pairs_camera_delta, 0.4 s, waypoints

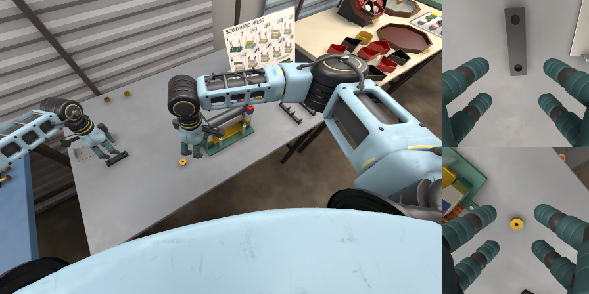R -77 -1 551, 1 48 88, -26 85 -46, 31, tips 18 -23 131, 19 24 131, -19 23 131, -19 -23 131. L -437 4 660, 1 48 88, -55 -73 41, 45, tips 18 31 131, 19 -30 131, -19 -30 131, -19 30 131. Base. Camera 674, 0 -47 -88

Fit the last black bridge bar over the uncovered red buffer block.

R: position x=-78 y=+39 z=+101 rotation rx=+0.1 ry=-0.9 rz=-0.6 grip=-1 thumb thumb_x=+0 thumb_y=+0 thumb_z=+0 index index_x=+0 index_y=+0 index_z=+0 middle middle_x=+0 middle_y=+1 middle_z=+0 ring ring_x=+0 ring_y=+0 ring_z=+0 | L: position x=-16 y=+18 z=+13 rotation rx=+0.3 ry=-2.5 rz=-3.4 grip=+1 thumb thumb_x=+0 thumb_y=+0 thumb_z=+0 index index_x=+0 index_y=+0 index_z=+0 middle middle_x=+0 middle_y=+0 middle_z=+0 ring ring_x=+0 ring_y=+0 ring_z=+0 | base forward=+0 left=+0 turn_left=+0.0
